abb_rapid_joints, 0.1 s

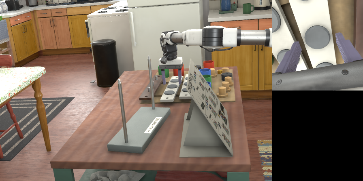R joints -9 96 101 68 81 82 33, 817 -265 918, 0 0 -100, 100 -3 0, 67. Torso joints 679. Base. Camera 570 1563 1501, 22 -92 -31, -97 -20 -10
MoveAbsJ [-8.8,95.7,101.4,68.4,80.5,81.6,33.4], vmax, fine, tool0;
g_MoveTo 67.0;
Set_torso [678.7];
Set_base [0.0,0.0,0.0];

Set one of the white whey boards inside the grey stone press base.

MoveAbsJ [-8.7,95.4,101.7,68.3,80.8,81.2,33.4], vmax, fine, tool0;
Set_base [-0.2,0.1,0.0];
